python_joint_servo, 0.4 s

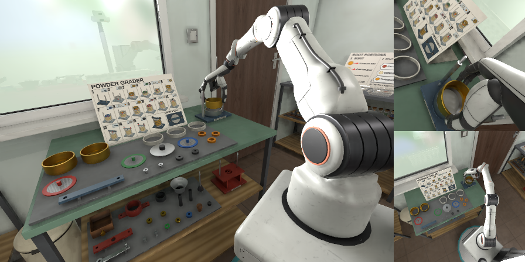R joints 42 46 58 15 75 -97, 686 -394 111, -2 1 -100, 93 36 -1, 94, tips 21 10 177, 34 125 178, 9 126 178, -14 60 80, -31 60 73. Torso joints 405. Base. Camera 56 403 392, 63 -64 -43, -73 -68 -6
arm.servo_j([0.733, 0.799, 1.010, 0.268, 1.307, -1.685])
arm.gripper.move(0.094)
arm.move_thumb(0.021, 0.010, 0.177)
arm.move_index(0.034, 0.125, 0.178)
arm.move_middle(0.009, 0.126, 0.178)
arm.move_ring(-0.014, 0.060, 0.080)
arm.move_little(-0.031, 0.060, 0.073)
torso.move(0.405)
base.move(0.000, 0.000, 0.000)

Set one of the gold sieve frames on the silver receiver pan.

arm.servo_j([0.726, 0.826, 0.995, 0.282, 1.280, -1.683])
arm.gripper.move(0.079)
arm.move_thumb(0.022, 0.036, 0.174)
arm.move_index(0.033, 0.112, 0.178)
arm.move_middle(0.009, 0.111, 0.176)
arm.move_ring(-0.015, 0.061, 0.079)
